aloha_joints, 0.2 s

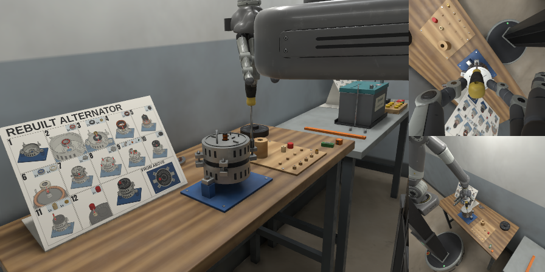R joints 63 19 19 134 -21 34 -166, 324 -270 314, 0 0 -100, -55 84 0, 42, tips 0 -34 175, 30 122 159, 0 32 178, -30 122 159. Torso joints 983. Base. Camera 21 530 433, 47 -82 -31, -88 -48 -7
[1.102, 0.324, 0.330, 2.336, -0.364, 0.589, -2.905, 0.28, 0.000, -0.034, 0.175, 0.030, 0.122, 0.159, 0.000, 0.032, 0.178, -0.030, 0.122, 0.159, 0.983, 0.000, 0.000, 0.000]

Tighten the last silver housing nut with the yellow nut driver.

[1.101, 0.324, 0.329, 2.336, -0.363, 0.589, -2.902, 0.17, 0.000, -0.023, 0.175, 0.030, 0.125, 0.156, 0.000, 0.020, 0.178, -0.030, 0.125, 0.157, 0.983, 0.000, 0.000, 0.000]
